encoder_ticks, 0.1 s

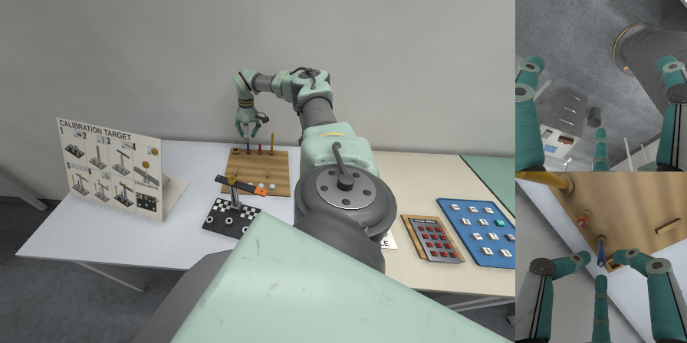R joints 82 69 -96 58 -112 91 84, 457 -633 110, 0 0 -100, 54 84 0, 34, tips 0 -24 147, 22 13 147, -22 13 147. L joints 123 56 -86 117 -111 138 -76, 360 273 430, 0 0 -100, 0 -100 0, 142, tips 0 82 147, 71 -41 147, -71 -41 147. Torso joints 413. Base. Head -59 48. Camera 66 -69 646, 34 -57 -75, -86 -52 0
2977,2837,951,2708,775,3087,3002,34,0,-24,147,22,13,147,-22,13,147,3453,2685,1064,3379,788,3623,1184,142,0,82,147,71,-41,147,-71,-41,147,413,0,0,2048,1379,2596

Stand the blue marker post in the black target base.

2949,2828,958,2693,791,3059,3007,25,0,-19,147,18,10,147,-17,10,147,3453,2686,1064,3380,788,3623,1184,142,0,82,147,71,-41,147,-71,-41,147,413,0,0,2048,1379,2596
